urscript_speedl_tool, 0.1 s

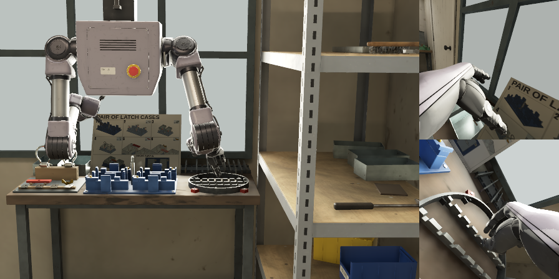R 39 544 2140, 34 94 8, -14 -3 99, 10, tips 15 34 124, 22 60 125, 5 59 125, -11 41 62, -27 38 57. L -535 333 2291, 21 61 76, 88 22 -42, 96, tips 15 12 123, 26 -105 124, 5 -106 125, -16 -106 122, -40 -102 103. Base. Camera 589, 0 18 98, 100 -1 0

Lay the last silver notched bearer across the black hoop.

speedl(in_tool([0.008, 0.125, -0.062, -0.21, 0.02, -0.59]), a=5) # right
rq_move(228) # right
set_thumb([0.000, 0.000, 0.000]) # right
set_index([0.000, 0.000, 0.000]) # right
set_middle([0.000, 0.000, 0.000]) # right
set_ring([0.000, 0.000, 0.000]) # right
set_little([0.000, 0.000, 0.000]) # right
speedl(in_tool([0.000, 0.000, 0.000, 0.00, 0.00, 0.00]), a=5) # left
rq_move(0) # left
set_thumb([0.000, 0.000, 0.000]) # left
set_index([0.000, 0.000, 0.000]) # left
set_middle([0.000, 0.000, 0.000]) # left
set_ring([0.000, 0.000, 0.000]) # left
set_little([0.000, 0.000, 0.000]) # left
set_base([0.000, 0.000, 0.00])
